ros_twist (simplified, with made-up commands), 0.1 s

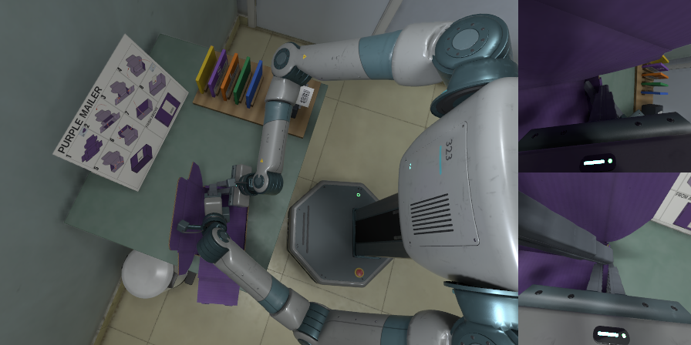R 603 -69 31, 72 0 -69, -1 -100 0, 9. L 593 -63 89, 20 -70 -69, 1 -70 71, 0. Base. Camera 423 118 1055, 2 -24 -97, -100 -7 -1

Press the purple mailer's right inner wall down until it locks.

right_twist: {linear: {x: 0.000, y: 0.000, z: 0.000}, angular: {x: -0.02, y: 0.01, z: -0.01}}
right_gripper: {position: 0.024}
left_twist: {linear: {x: 0.001, y: -0.001, z: -0.021}, angular: {x: 0.00, y: 0.00, z: 0.00}}
left_gripper: {position: 0.000}
cmd_vel: {linear: {x: 0.000, y: 0.000}, angular: {z: 0.00}}
